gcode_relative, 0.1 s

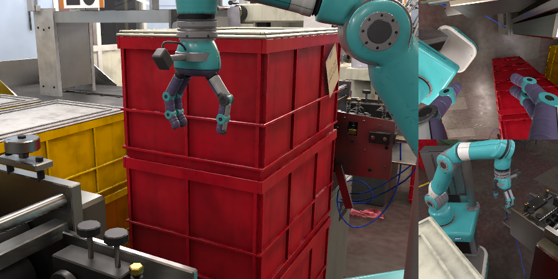R 219 373 1133, 1 0 -100, 75 66 0, 64, tips 0 -43 122, 10 35 123, -10 35 123. Camera -465 534 1285, 94 -24 -25, -25 -97 0

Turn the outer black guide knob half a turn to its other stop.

G91 G1 X-6.2 Y13.7 Z-5.4 A0.6 B-0.2 C-7.8 S52.9
M100 (thumb) 0.0 3.0 0.0
